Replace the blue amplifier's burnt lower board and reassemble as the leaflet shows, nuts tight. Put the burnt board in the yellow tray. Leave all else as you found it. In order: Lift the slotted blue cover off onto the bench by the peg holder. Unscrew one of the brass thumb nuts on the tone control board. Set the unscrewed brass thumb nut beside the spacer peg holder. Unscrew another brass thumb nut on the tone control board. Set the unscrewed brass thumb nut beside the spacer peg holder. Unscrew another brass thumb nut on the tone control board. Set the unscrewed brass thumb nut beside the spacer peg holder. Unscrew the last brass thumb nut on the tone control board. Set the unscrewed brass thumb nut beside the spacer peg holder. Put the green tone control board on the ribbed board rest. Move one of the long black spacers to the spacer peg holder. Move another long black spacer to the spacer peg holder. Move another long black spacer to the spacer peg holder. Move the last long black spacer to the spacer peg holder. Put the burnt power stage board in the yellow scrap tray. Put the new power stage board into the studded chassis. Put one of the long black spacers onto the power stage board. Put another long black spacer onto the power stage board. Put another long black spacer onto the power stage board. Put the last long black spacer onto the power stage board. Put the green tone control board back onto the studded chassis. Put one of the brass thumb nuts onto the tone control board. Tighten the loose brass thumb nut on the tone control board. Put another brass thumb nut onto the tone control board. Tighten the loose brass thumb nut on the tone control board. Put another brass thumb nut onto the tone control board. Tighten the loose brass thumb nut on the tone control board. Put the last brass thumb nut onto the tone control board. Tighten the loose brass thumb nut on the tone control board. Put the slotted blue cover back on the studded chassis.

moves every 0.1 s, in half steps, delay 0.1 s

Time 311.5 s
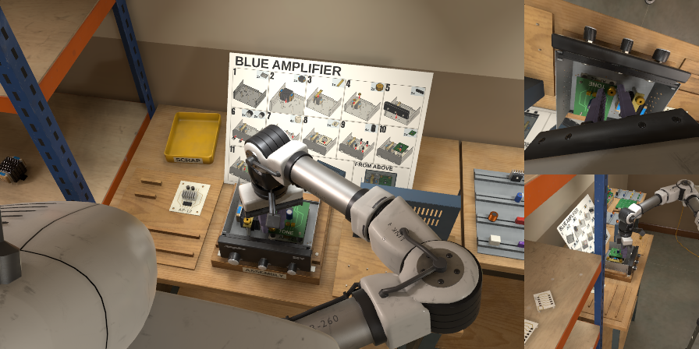C551 R495720399500600500402500483022e548646328

R500500500500620500500
R500502500500620500500
R500500500500620500500
R500500500500618500500
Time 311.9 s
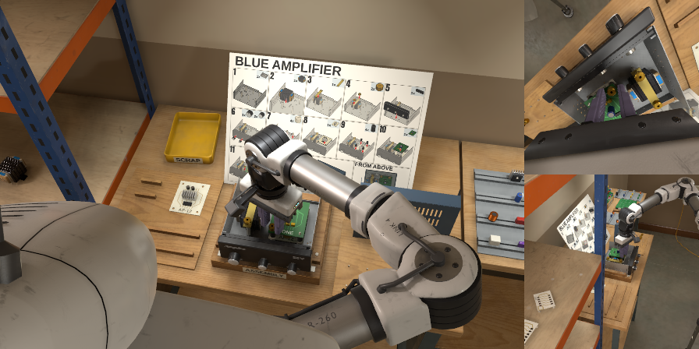C551 R495720399500600500425500566022e547643328

R500500500500618500500
R500500500500620500500
R500500500500612502484
R500500500500576502500e498492498
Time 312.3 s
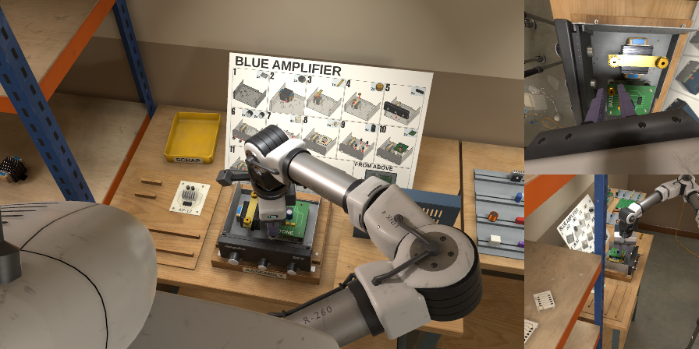C551 R495720399500600500505500600022e546637328

R500500500500530500500
R500500500500464498500
R500500500500410500500
R500500500500386500500
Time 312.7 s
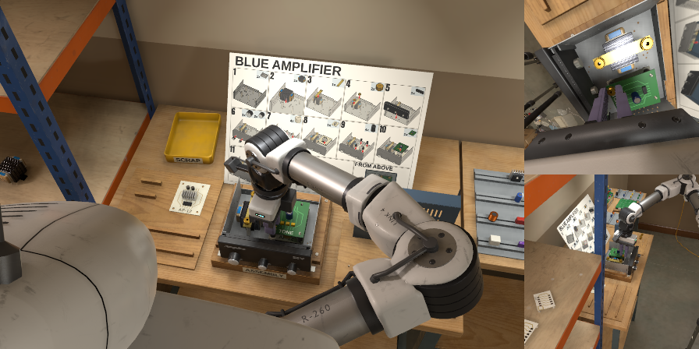C551 R495720399500600500527500596014e545637328

R500500500500382500500
R500500500500380500500
R500500500502380500500
R500500500502380500500
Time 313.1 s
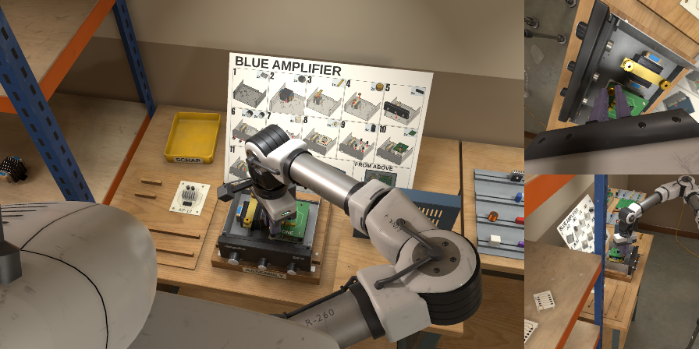C551 R495720399500600499443500582013e547641328

R500500500502380500500e506522496
R500500500500382500500
R500500500500382500500
R500500500502380500500
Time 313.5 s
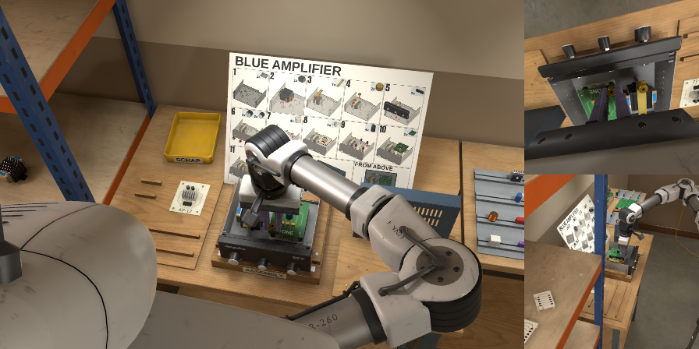C551 R495720399500600500400500507013e548645328

R500500500502380500500
R500500500500380500500
R500500500500382500500
R500500500500382500500
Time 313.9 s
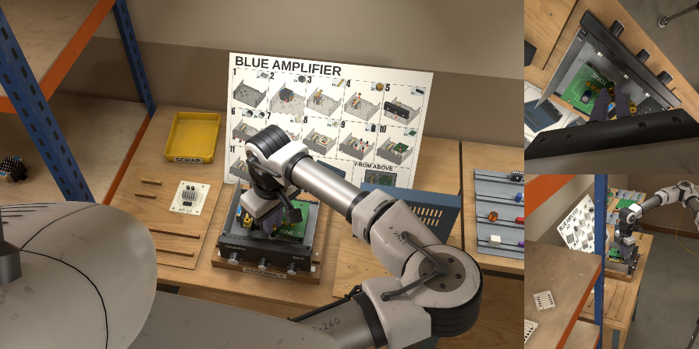C551 R495720399500600500433500426013e548648327

R500500500500380500500
R500500500502380500500e504518496
R500500500502380500500
R500500500502380498500
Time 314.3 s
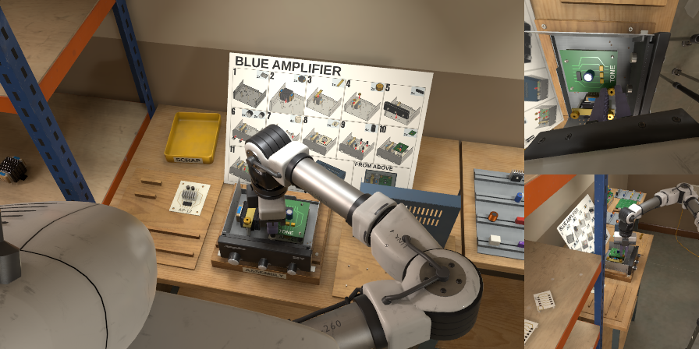C551 R495720399500600500505500400013e549651327

R500500500500382498500
R500500500500382500500
R500500500500380500500
R500500500500380500500
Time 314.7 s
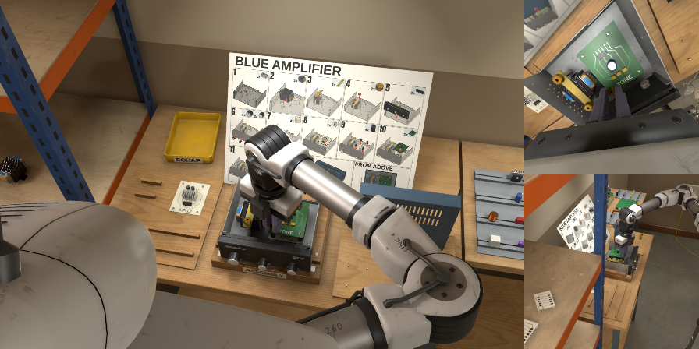C551 R495720399500600500581500441013e549653327

R500500500500388500510
R500500500500422500500
hold
R500500500500536500500e500504500
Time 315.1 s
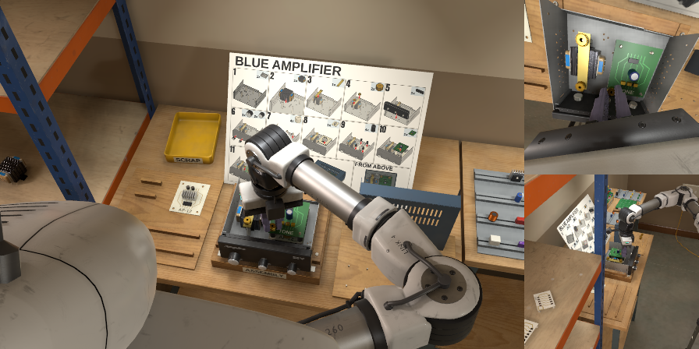C551 R495720399500600500597500526013e549655327

R500500500500592500500
R500500500500616500500
R500498500500620500500
R500500500500620500500
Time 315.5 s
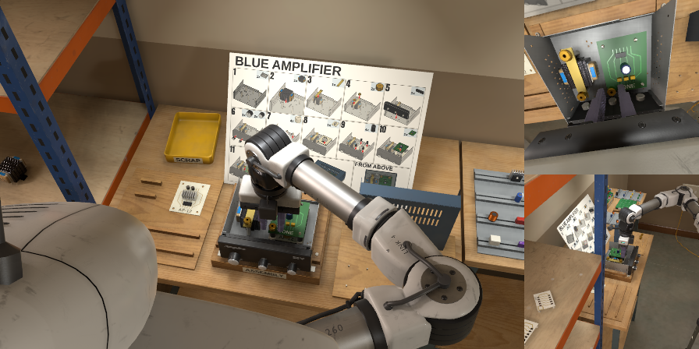C551 R495720399500600500599500484023e549654327

R500500500500618500500
R500500500500618500500e500496500
R500500500500620502500
R500500500500620502500
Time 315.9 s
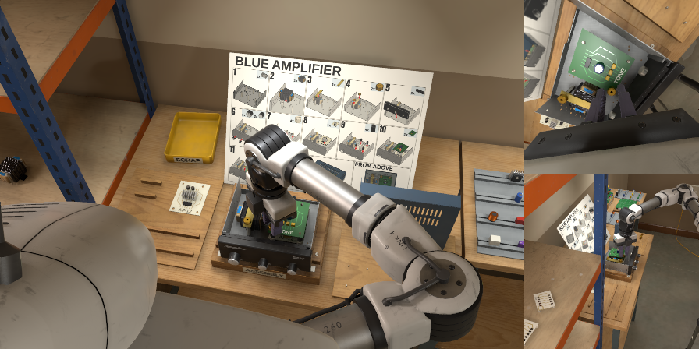C551 R495720399500600500539500408023e549652327

R500500500500620500500
R500500500500618500500
R500500500500618500500
R500500500500620500500
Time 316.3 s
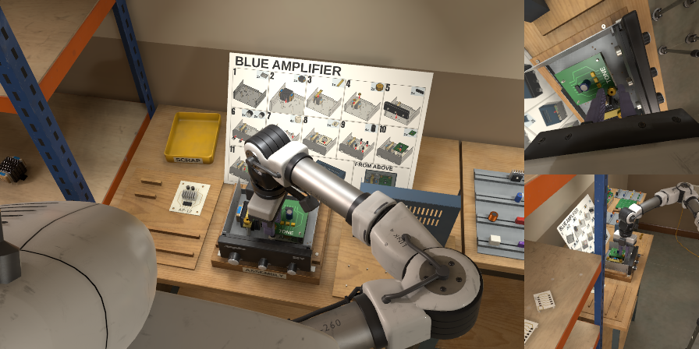C551 R495720399500600500462500407023e549649327

R500500500500620500500
R500500500500620502500
R498500500500618502500
R500500500500618500500e498490500
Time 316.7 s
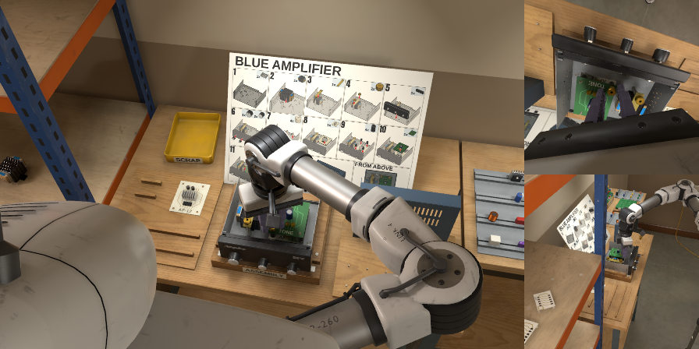C551 R495720399500600500402500483023e548646327

R500500500500620500500
R500500500500620500500
R500500500498620500500
R500500500498618502500
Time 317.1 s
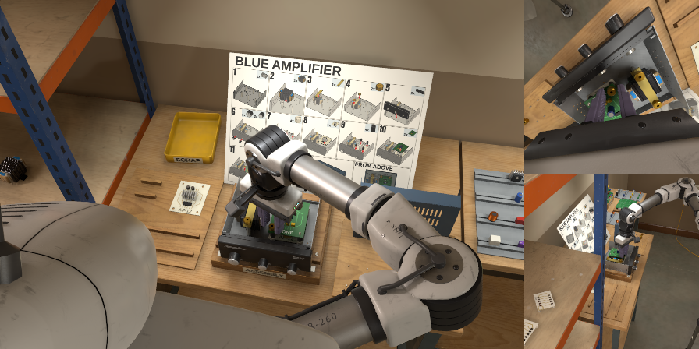C551 R495720399500600500425500566023e547643328

R500500500500618502500
R500500500500620500500
R500500500500612500484
R500498500500576500500e496490502
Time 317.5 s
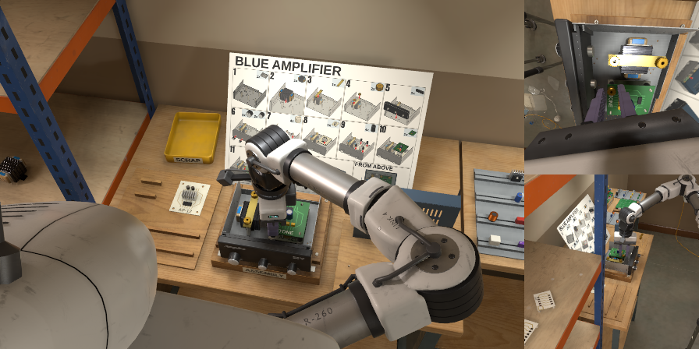C551 R495720399500600500505500600023e546638328

R500500500500538500500
R500500500500514500500
hold
hold
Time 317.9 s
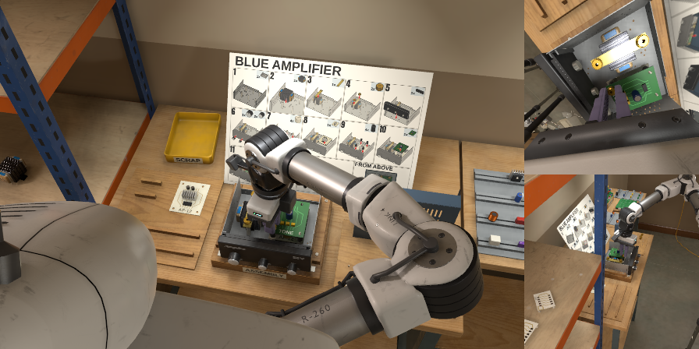C551 R495720399500600500542500591013e545636328

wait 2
R500500500500450500500
R500500500500400500500
R500500500500384500500
R500500500500382500500
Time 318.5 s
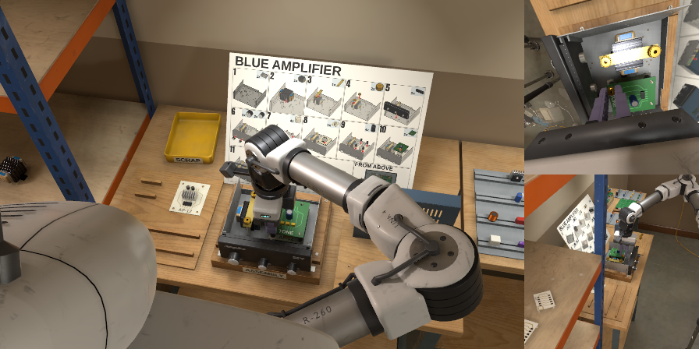C551 R495720399500600500506500600013e546638328

R500500500500380500500
R500500500500380498500
R500500500502382498500
R500500500500382500500
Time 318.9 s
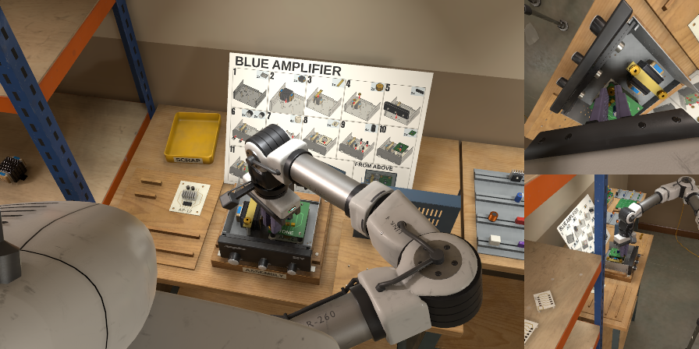C551 R495720399500600500426500567013e547642328

R500500500500380500500e506526498
R500500500500380500500
R500500500500380500500
R500500500500380500500
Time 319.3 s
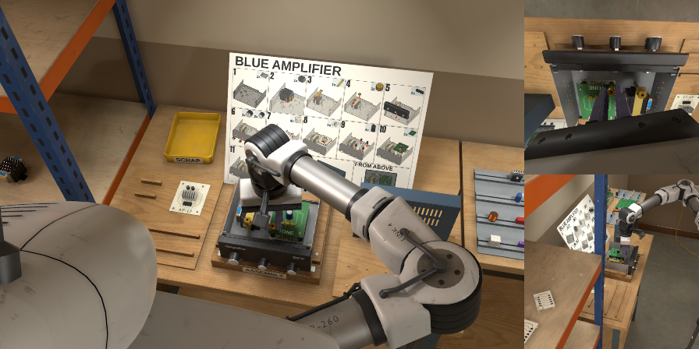C551 R495720399500600500400500495013e548647328

R500500500502382500500
R500500500502382500500
R500500500500380500500
R500500500500380500500
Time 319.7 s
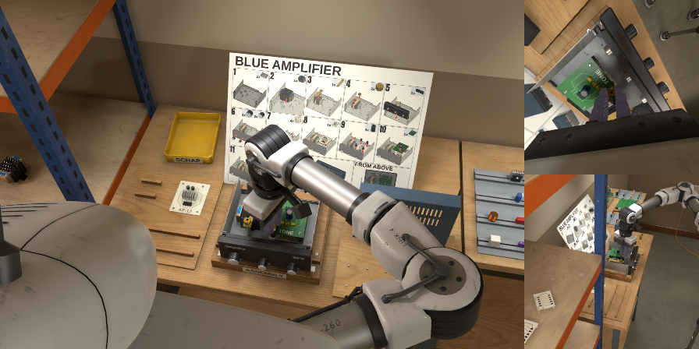C551 R495720399500600500451500413013e549650327

R500500500500380500500
R500500500500380500500
R500500500502382500500
R500500500502382500500
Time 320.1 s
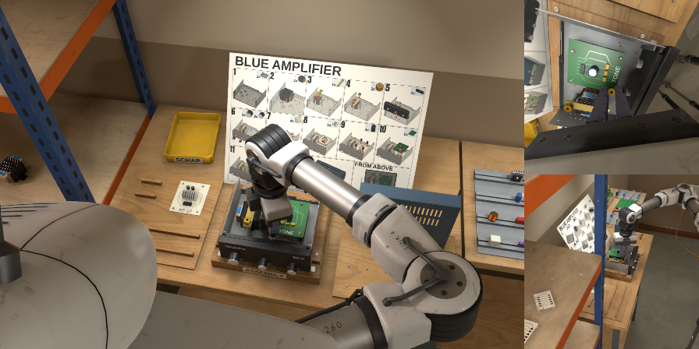C551 R495720399500600500538500407013e549652327

R500500500502380498500
R500500500500380498500
R500500500500380500500
R500500500500388500510e502518500
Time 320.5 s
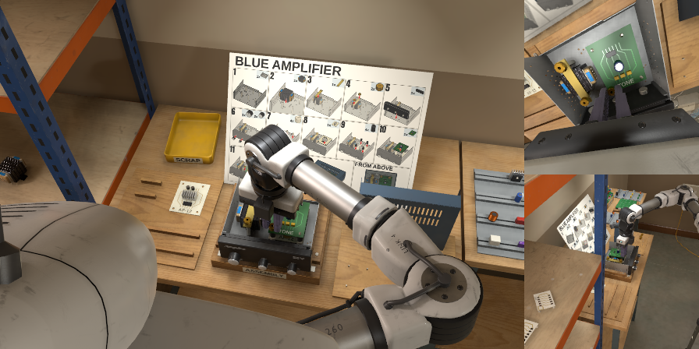C551 R495720399500600500596500472013e549654327

R500500500500424500500
R500500500500470500500
R500500500500536500500
R500500500500590500500
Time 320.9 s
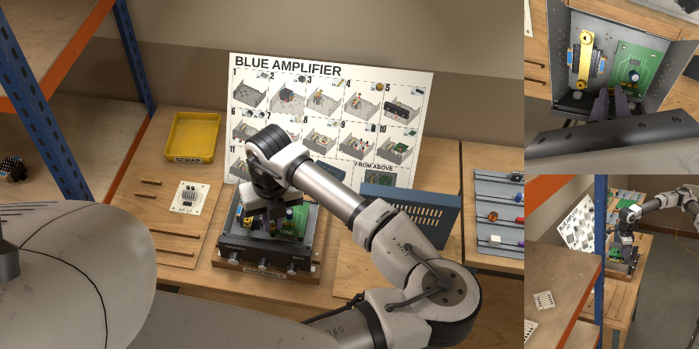C551 R495720399500600500596500528017e550656327

R500500500500614500500
R500500500500620500500
R500500500500620502500
R500500500500620502500
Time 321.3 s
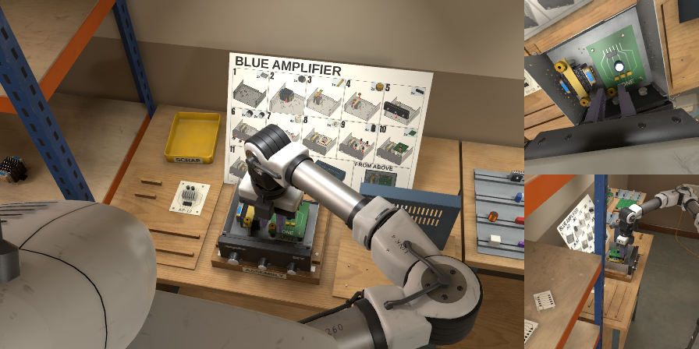C551 R495720399500600500588500453023e549654327

R500500500500620500500
R500500500500618500500
R500500500500618502500
R500500500500620502500
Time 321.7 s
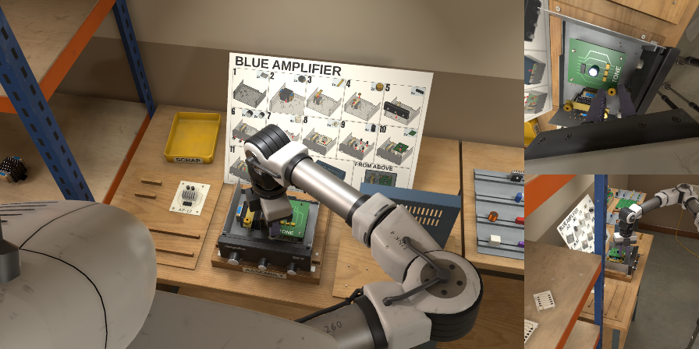C551 R495720399500600500518500402023e549651327

R500500500500620500500
R498500500500620500500e498492502
R498500500500618502500
R500500500500618502500
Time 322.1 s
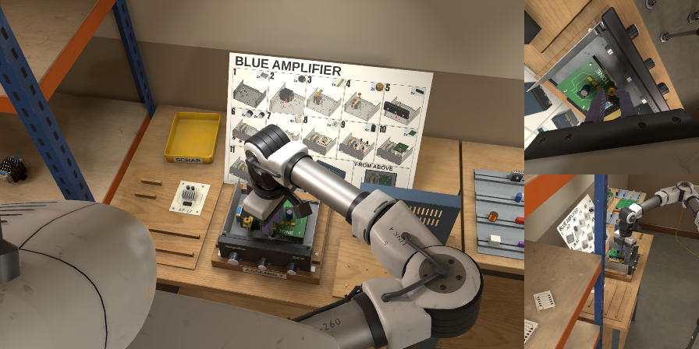C551 R495720399500600500434500425023e549649327

R502500500498620500500
R500500500498620500500
R500500500500620500500
R500500500500618500500
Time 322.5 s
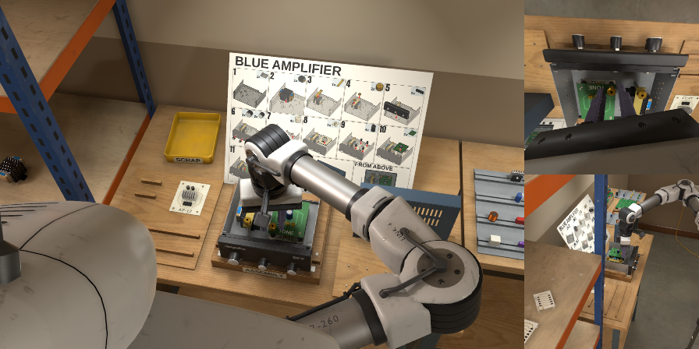C551 R495720399500600500400500505023e548646328

R500500500500618500500
R500500500500620500500
R500500500500620500500e496486500
R500500500500618502500
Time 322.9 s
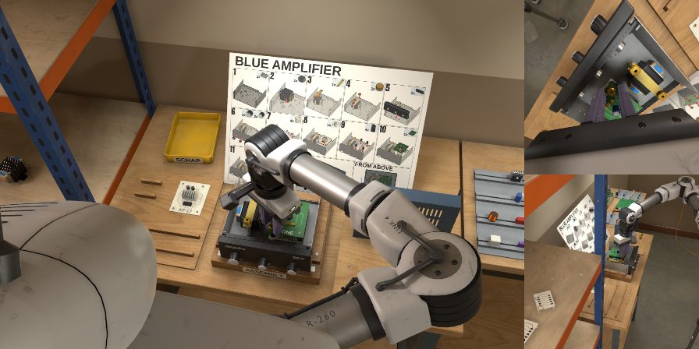C551 R495720399500600500442500581023e547641328

R500500500500618502500
R500500500500612500484
R498500500498578500500
hold
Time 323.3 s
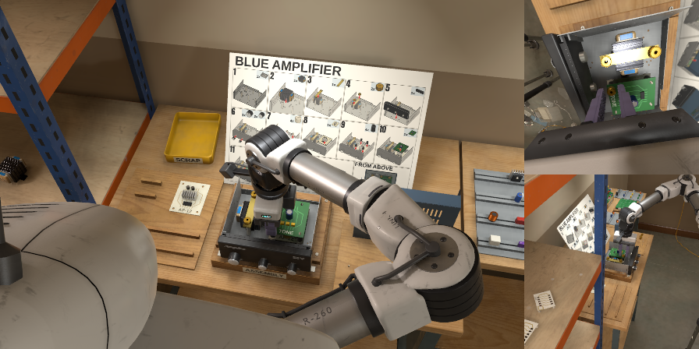C551 R495720399500600500525500597023e545637328

R500500500500466500500
R502500500502414500500
R502500500500390500500
R502500500500386500500
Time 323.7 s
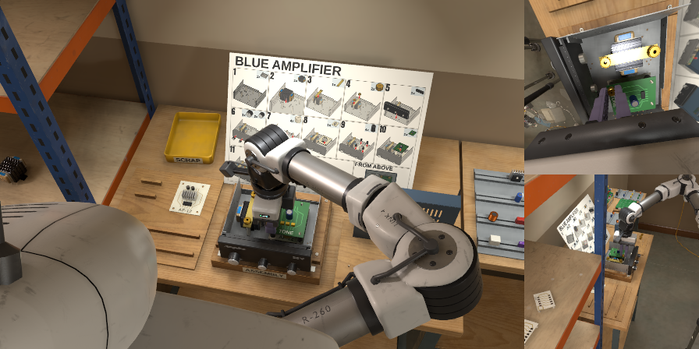C551 R495720399500600500508500600013e546638328

R500500500502386500500
R500500500502386500500e508524496
R500500500502386500500
R500500500502386500500
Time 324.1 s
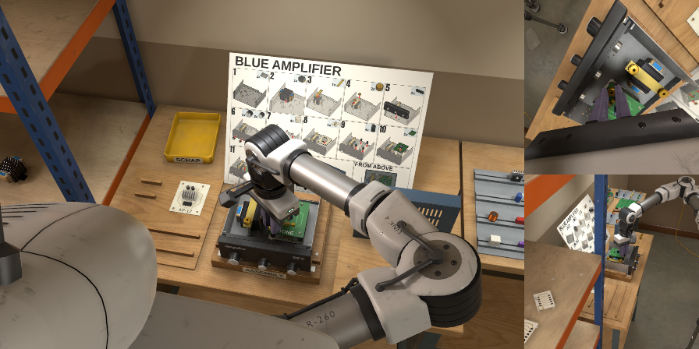C551 R495720399500600500438500579013e547642328

R500500502502386500500
R500500502500388500500
R500500502500388500500
R500500502502386500500
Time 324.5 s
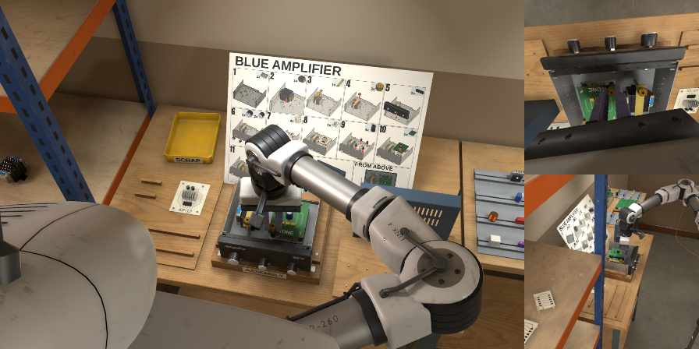C551 R495720399500600500400500494013e548646328

R500500502502386500500
R500500502502386500500e504522498
R498500500500386500500
R498500500500386500500
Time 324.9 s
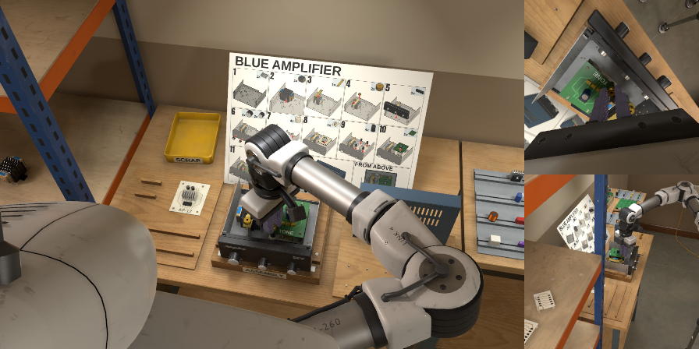C551 R495720399500600500439500421013e549649327

R498500500500386500500
R498500500500386500500
R498500500500386500500
R498500500500386500500
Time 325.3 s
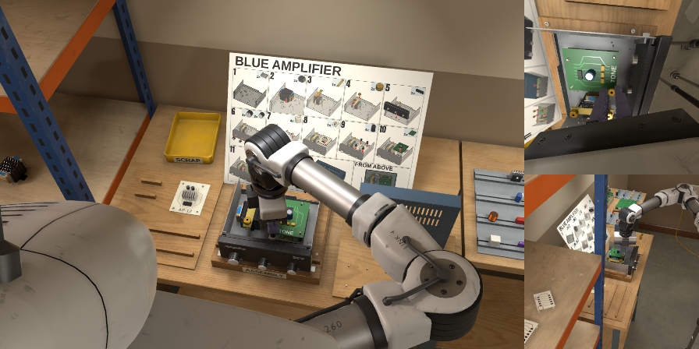C551 R495720399500600500509500400013e549652327

R498500500500386500500
R498500500500386500500
R498500500500386500500
R500500500500386500500
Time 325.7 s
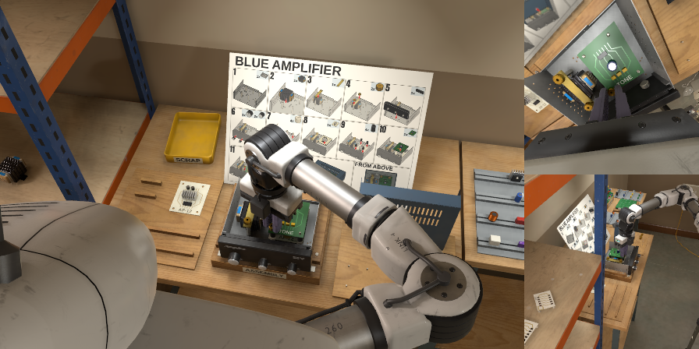C551 R495720399500600500587500451013e549654327

R500500498500388500500e502518498
R500498498500396500500
R500496500500434500500
R500494500500476500500
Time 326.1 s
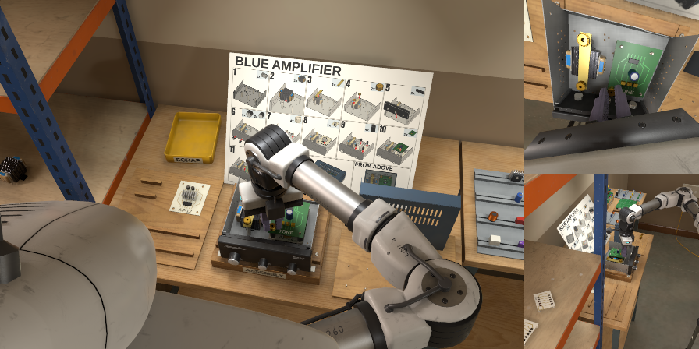C551 R495720399500600500595500531013e550656327

hold
hold
hold
R500488500
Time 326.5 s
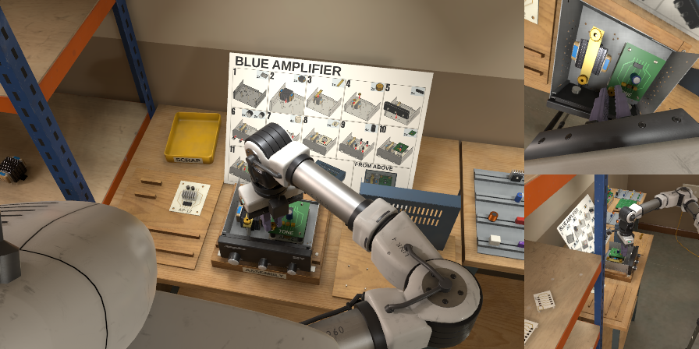C551 R495719399500600500591500541013e550656327

R500476498
R506466496500506500500
R517462491500518500500
R539472478498542500500
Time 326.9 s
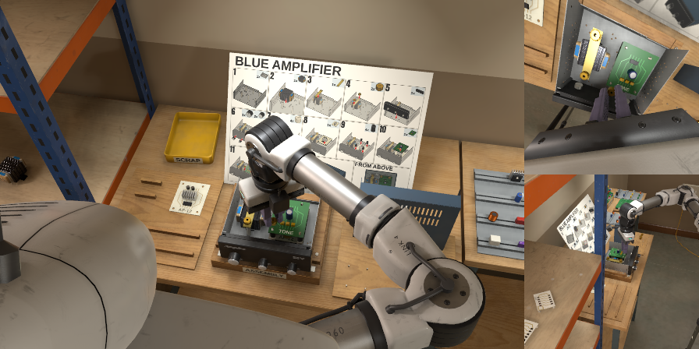C551 R496713398500600500593500538013e550654326

R560484465500564500500
R577494454500584500500
R589500449500598500500
R595504449498602500500
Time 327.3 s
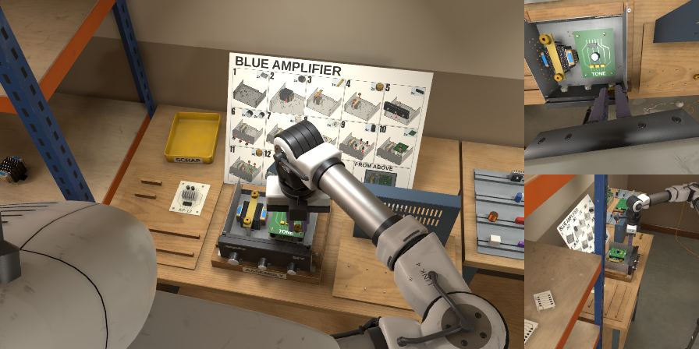C551 R510710390500600500599500486013e552650313

R597510453498602500500
R598520463500602500500
R600530471500602500500
R599536475500602500500
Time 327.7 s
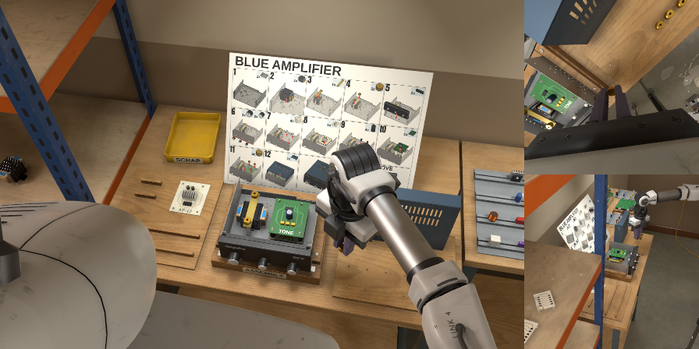C551 R531713381500600500560500420013e552649295

R597536477500600500500
R585536481500588500500
R567540486500570498500
R542550492500544498500
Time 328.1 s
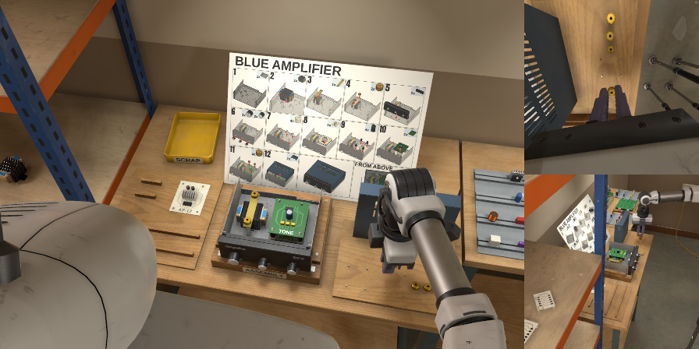C551 R549720376499600500501500400013e551652287

R522556495500522498500
R508552498
R500542500500502500510
R498526500
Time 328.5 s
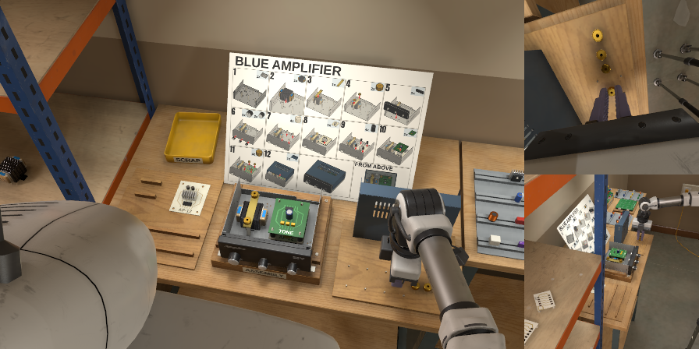C551 R555732375500600500479500402013e552657286

hold
R500500500
hold
hold
R500478500
